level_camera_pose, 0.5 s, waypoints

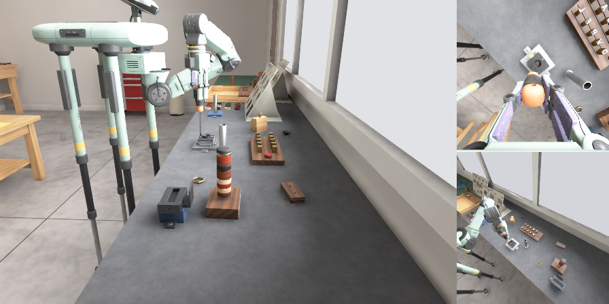R -113 207 1157, 1 100 1, 73 0 -68, 31. Base. Camera 417, 0 36 93, 100 0 0
R472552539501600501573500432031 B500500500

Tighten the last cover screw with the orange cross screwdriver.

R471553540500600500467500406022
